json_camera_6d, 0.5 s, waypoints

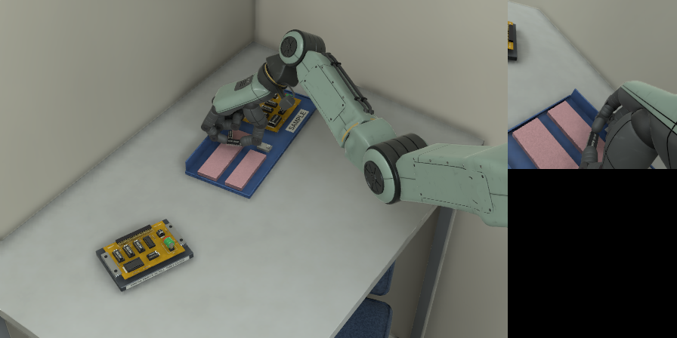R -42 -53 1718, -4 77 63, -98 -14 11, 13, tips 22 33 129, 24 77 131, 8 53 81, -13 50 71. Base. Camera 1193, 1 -72 -69
{"arm": {"position": [-0.042, -0.053, 1.718], "rotation": [-0.173, 0.620, -0.766, -0.984, -0.140, 0.109], "gripper": 0.013, "thumb": [0.022, 0.033, 0.129], "index": [0.024, 0.077, 0.131], "middle": [0.008, 0.053, 0.081], "ring": [-0.013, 0.050, 0.071]}, "base": [0.000, 0.000, 0.000]}

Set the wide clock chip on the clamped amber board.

{"arm": {"position": [-0.081, -0.024, 1.656], "rotation": [-0.628, 0.486, -0.608, -0.743, -0.606, 0.284], "gripper": 0.000, "thumb": [0.022, 0.035, 0.128], "index": [0.024, 0.073, 0.130], "middle": [0.008, 0.053, 0.082], "ring": [-0.013, 0.049, 0.072]}, "base": [0.000, 0.000, 0.000]}
